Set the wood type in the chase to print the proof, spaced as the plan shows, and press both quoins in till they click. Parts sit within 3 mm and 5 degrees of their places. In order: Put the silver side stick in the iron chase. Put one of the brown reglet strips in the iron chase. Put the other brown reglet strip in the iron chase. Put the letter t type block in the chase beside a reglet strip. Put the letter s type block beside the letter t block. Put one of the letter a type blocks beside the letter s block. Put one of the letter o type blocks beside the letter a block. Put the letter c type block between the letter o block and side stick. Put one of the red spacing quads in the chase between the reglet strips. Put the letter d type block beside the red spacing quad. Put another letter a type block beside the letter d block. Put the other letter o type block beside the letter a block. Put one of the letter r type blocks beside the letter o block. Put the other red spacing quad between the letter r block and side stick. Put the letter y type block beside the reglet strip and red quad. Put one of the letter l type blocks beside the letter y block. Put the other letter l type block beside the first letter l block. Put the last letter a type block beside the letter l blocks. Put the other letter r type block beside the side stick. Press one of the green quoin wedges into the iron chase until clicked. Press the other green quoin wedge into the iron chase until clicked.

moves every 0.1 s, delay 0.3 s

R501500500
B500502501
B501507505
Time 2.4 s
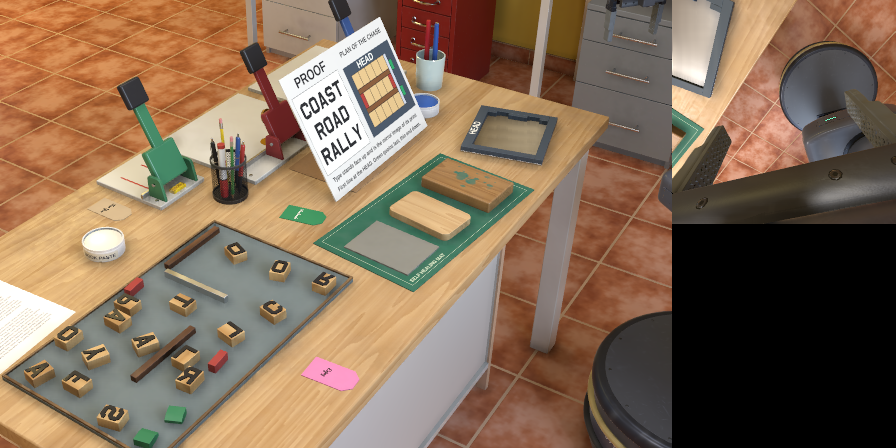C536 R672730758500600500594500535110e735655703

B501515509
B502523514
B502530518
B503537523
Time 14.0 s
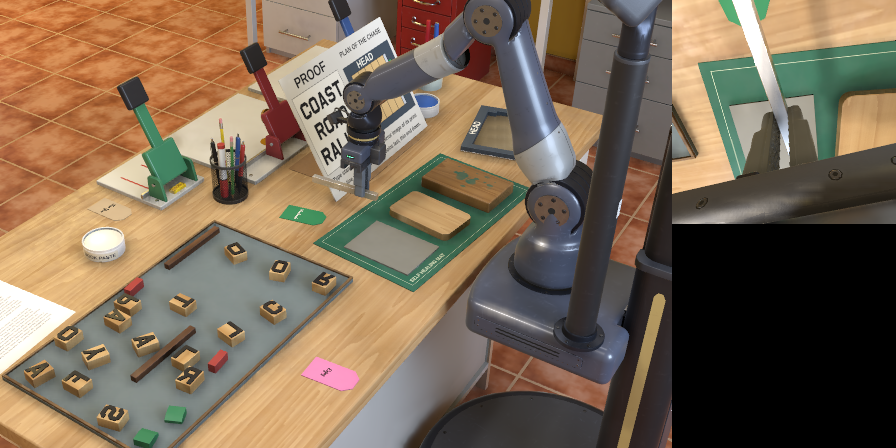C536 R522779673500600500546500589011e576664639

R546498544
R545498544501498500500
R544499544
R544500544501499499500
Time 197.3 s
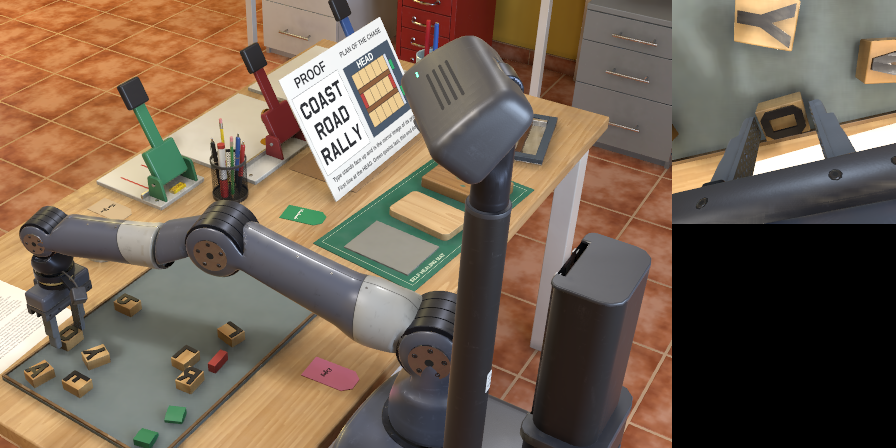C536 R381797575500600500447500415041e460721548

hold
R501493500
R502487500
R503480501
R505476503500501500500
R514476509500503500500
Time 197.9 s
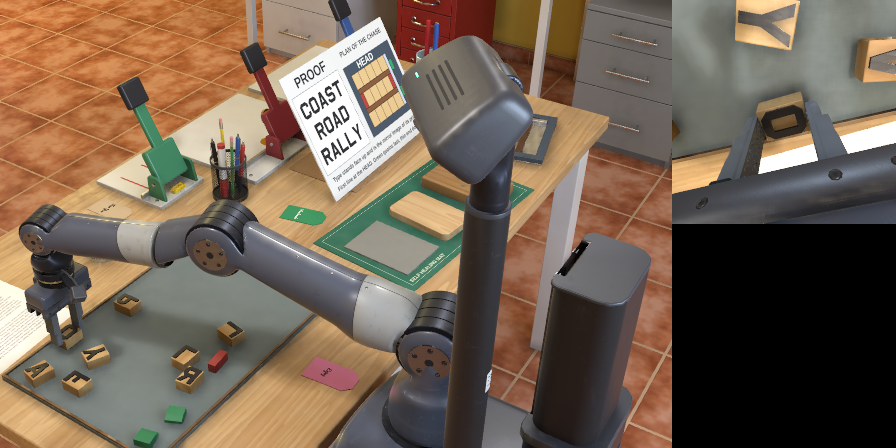C536 R382794575500600500448500415041e461720548

R527480516500506500500
R538483523499508500500
R547485529499510500500
R551487532500512500500
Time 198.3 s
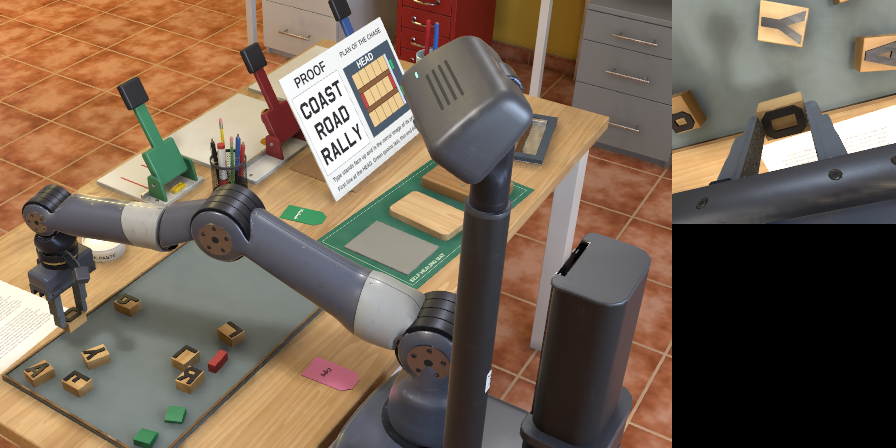C536 R387785578500600500444500417041e465709549

R551488532501512500500
R552489532500511499500
R552490532500511499500
R553492533500512500500
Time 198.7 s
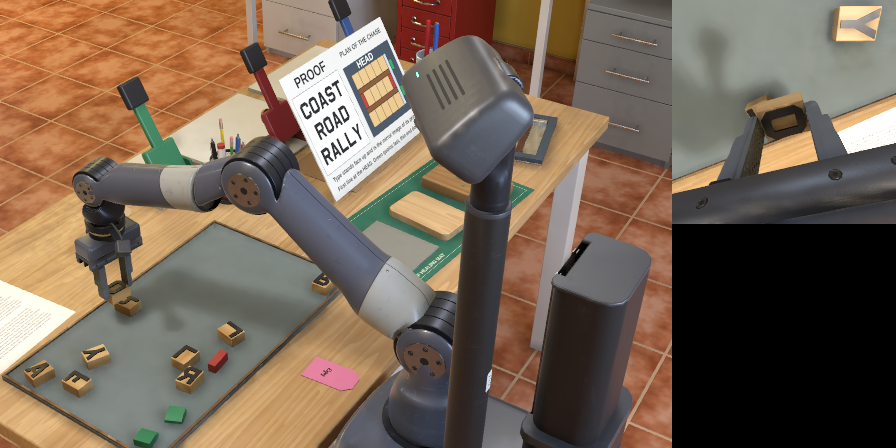C536 R408780592499600500431500428041e479692554

R552494532500512500500
R552495532500511499500
R552497532500511499500
R552499532500512500500
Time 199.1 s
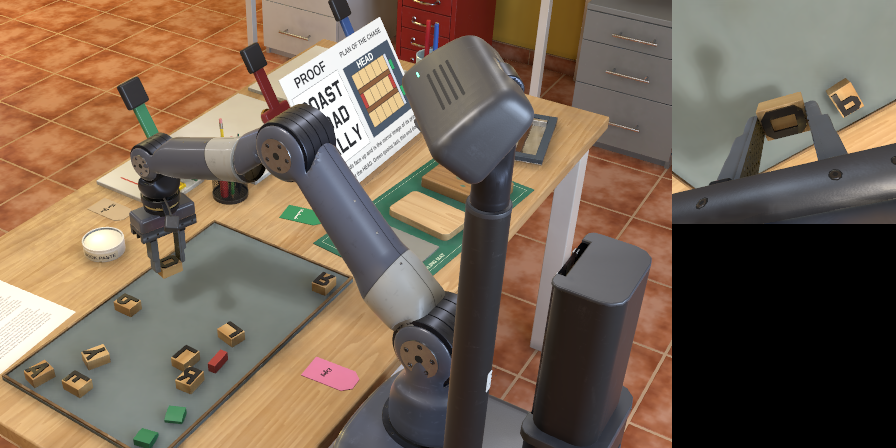C536 R433776608500600500418499443041e492682559

R553500533501512500500
R552500532501511500500
R551502532500511500500
R552503533500512499500
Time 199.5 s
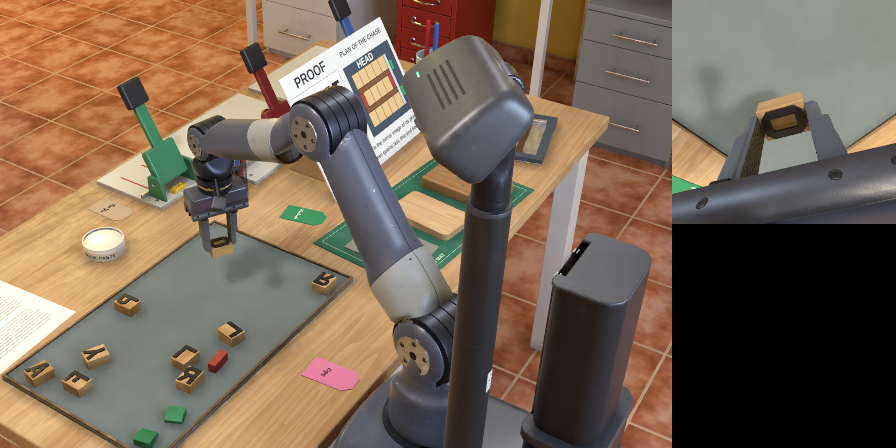C536 R453776621500600500410500457041e503678564

R551503532500512499500
R551504532500512500500
R552505532501511500500
R551505531501511499500
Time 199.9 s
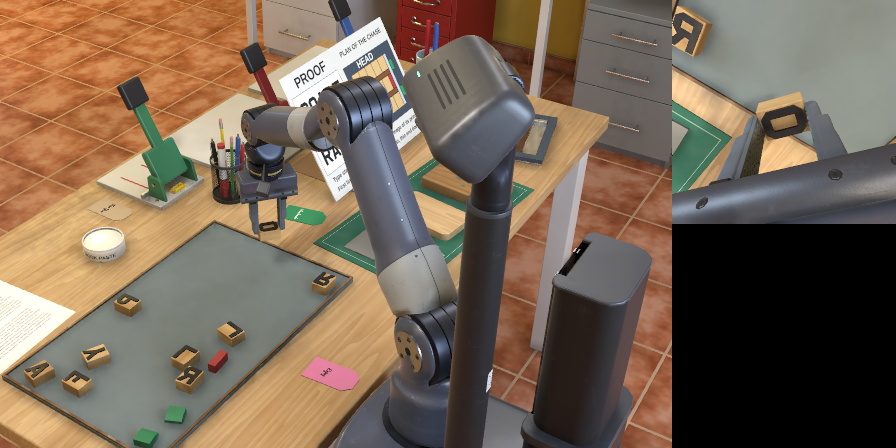C536 R475777635500600500404500473041e513678571

R549505530500511499500
R543505527500510500500
R536505522501508500500
R525503515501506500500
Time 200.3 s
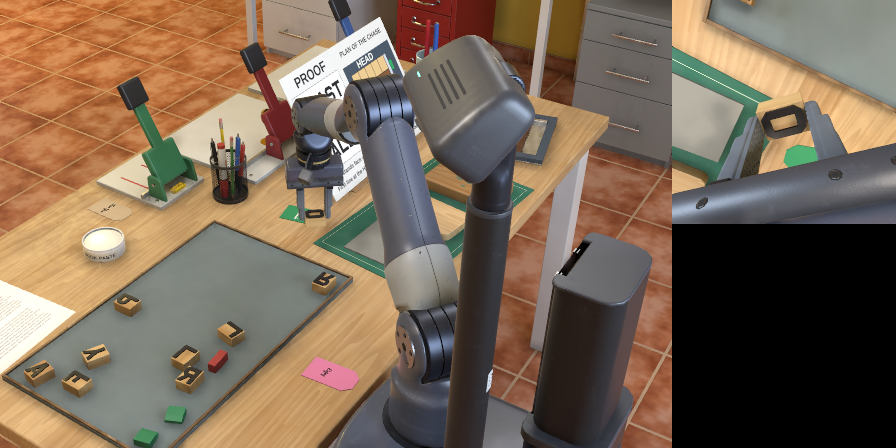C536 R497780649500600500400500490041e522681579

R515501509500503500500
R507500503
R502500500
hold
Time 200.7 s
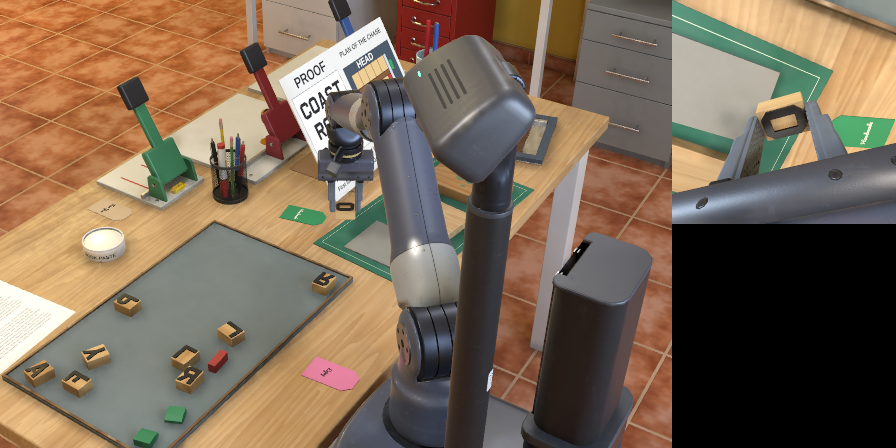C536 R509782657500600500400500499041e527684583

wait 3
R499499499
hold
R499499499
hold
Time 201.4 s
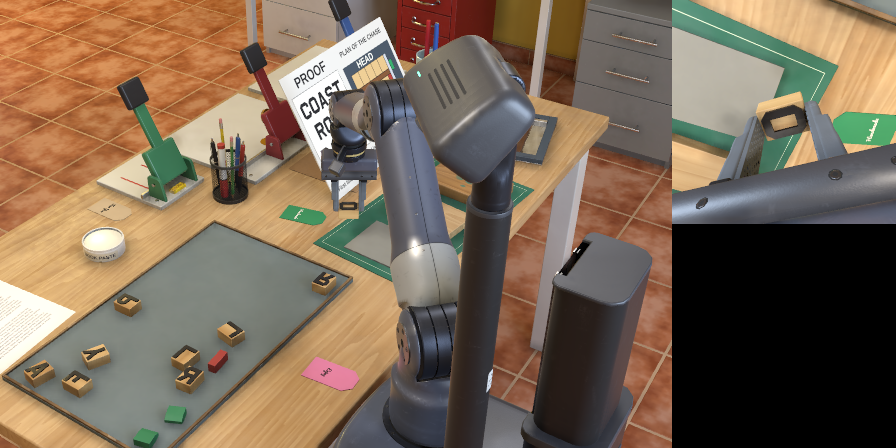C536 R509782657500600500400500499041e528684584

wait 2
B500495500
B500487500
R501500500500501500500 B500478500
B500469500
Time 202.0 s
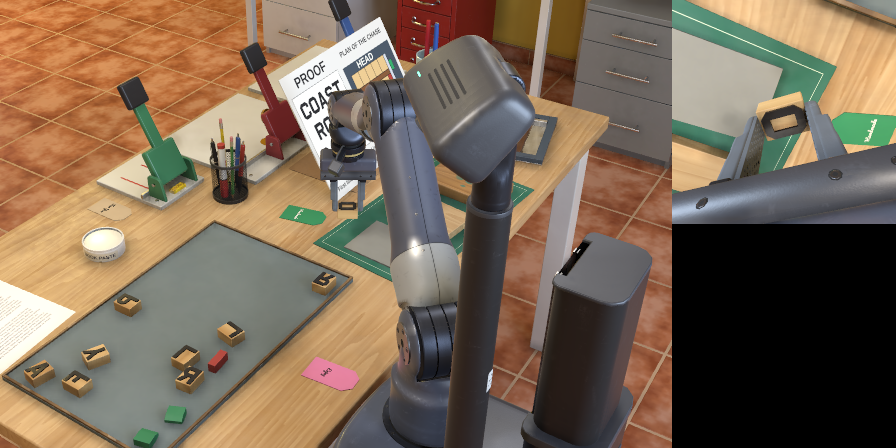C536 R510781658500600500400500499041e528684584

R501500500 B499460500
B499453500
B500448500
B500443500
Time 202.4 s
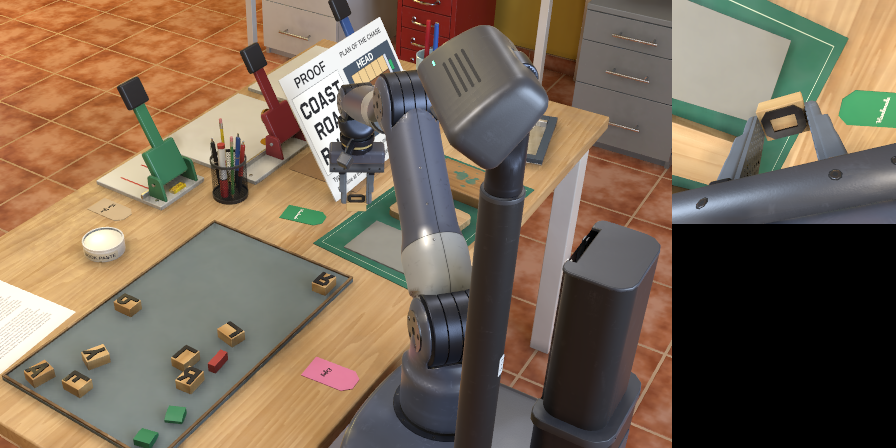C536 R518782670500600500400500500041e535684595

B499438500
B499433500
B500431500
B500430500
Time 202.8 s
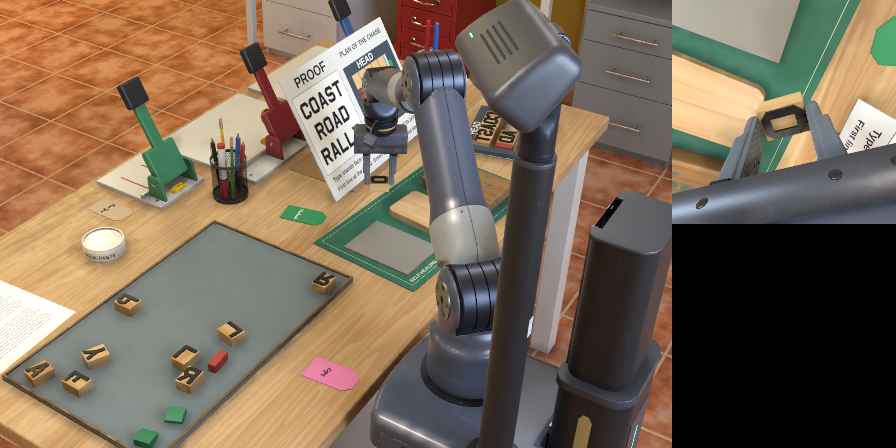C536 R530782689500600500400500500041e549684615

B499432500
B499434500
B499436500
B500439500
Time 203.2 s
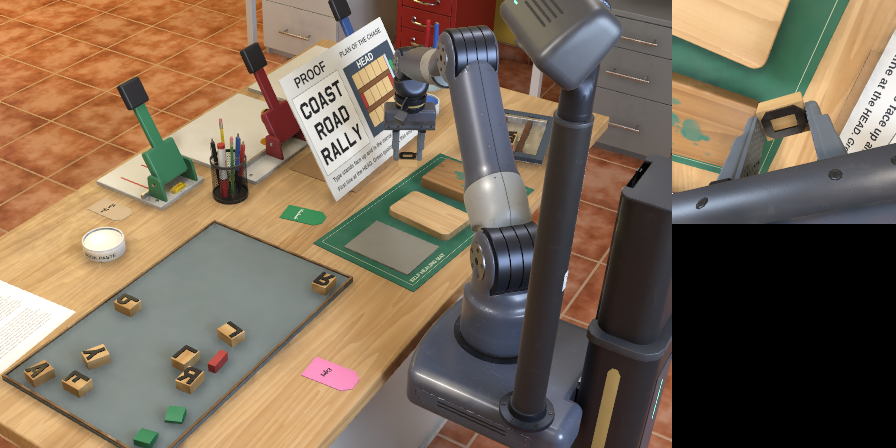C536 R547782714500600500400500500041e566684641

B500445500
B500452500
B499459500
B499467500
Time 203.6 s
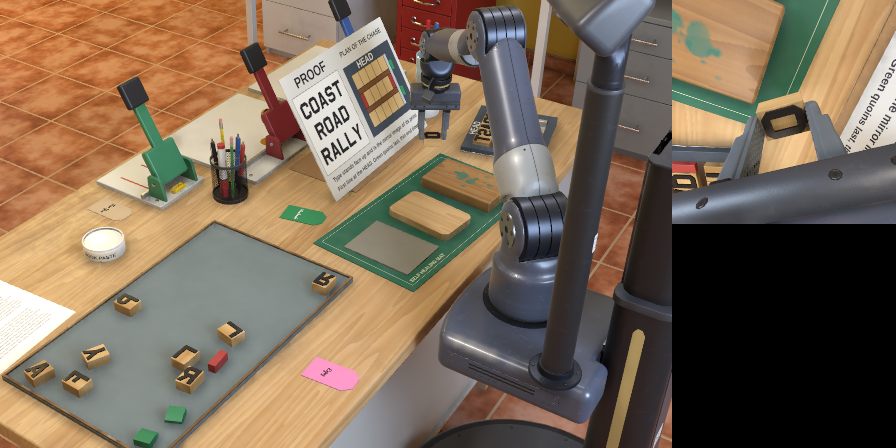C536 R562782736500600500400500500041e580684663

B500476500
B500484500
hold
hold
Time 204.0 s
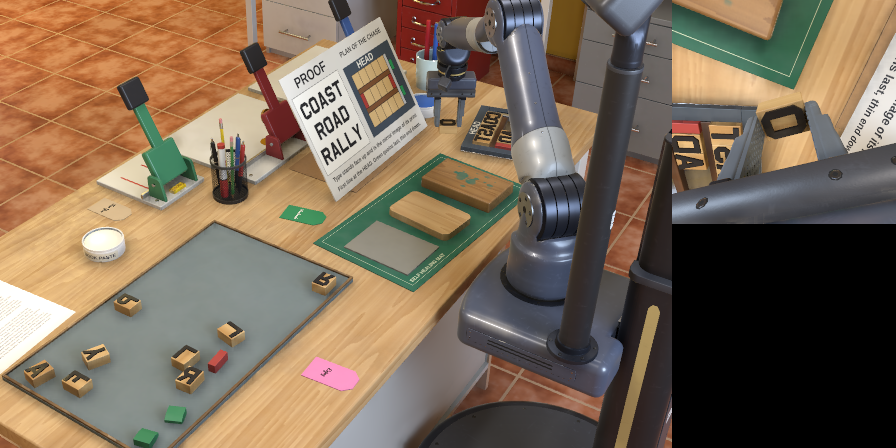C536 R571782749500600500400500500041e589684675

hold
hold
hold
R506498503500501500500
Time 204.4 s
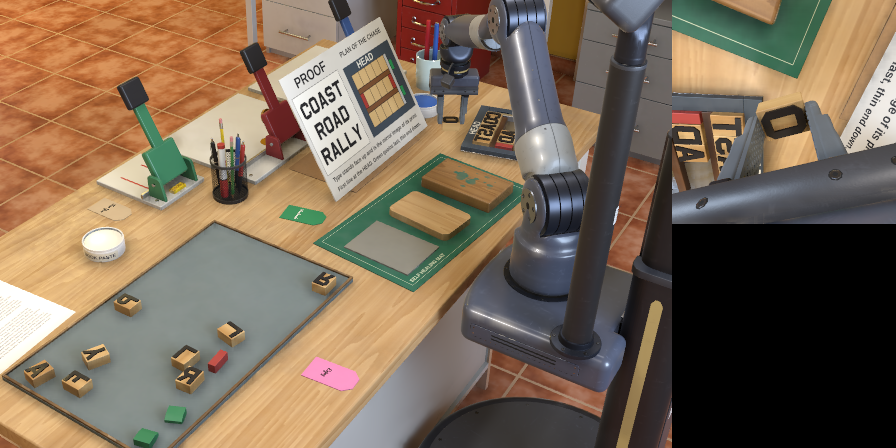C536 R571782750500600500400500500041e590684676

R513497508500503500500
R524497514500505500500
R534497520500507500500
R543498526500509500500
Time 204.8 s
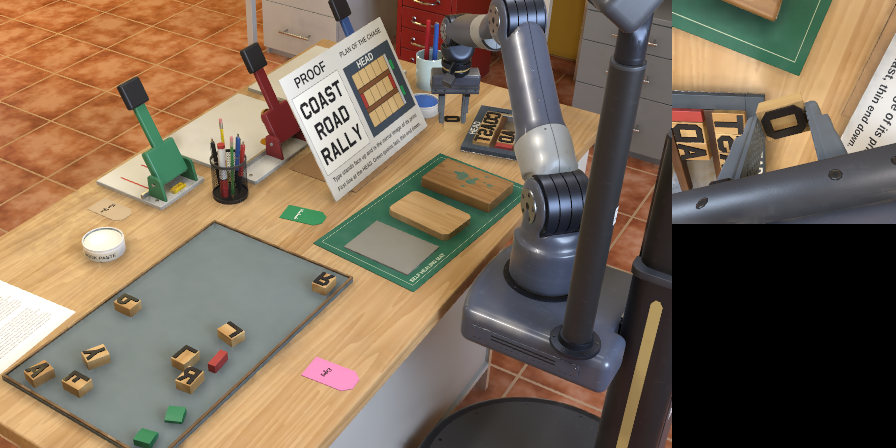C536 R574781752500600500400500502041e591685677

R550502531501511500500
R552506532501512500500
R552509532500512500500
R545511528500510499500
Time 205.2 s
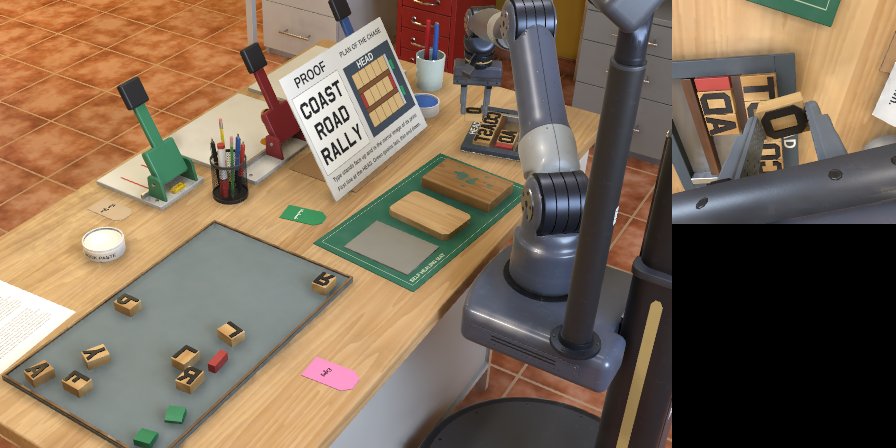C536 R592781763500600500401500515041e599691684

R537511522501508499500
R526509515501506500500
R515505509500503500500
R506502504
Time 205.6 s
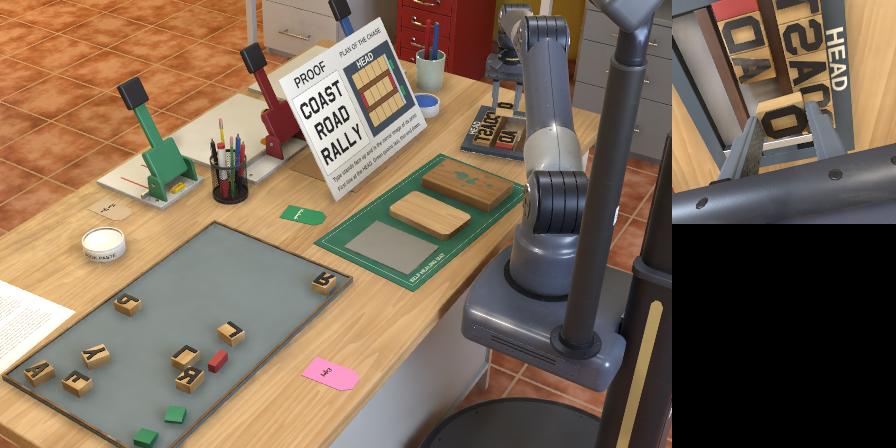C536 R612786776500600500405500531041e609706693

hold
hold
hold
R498500494501501500500
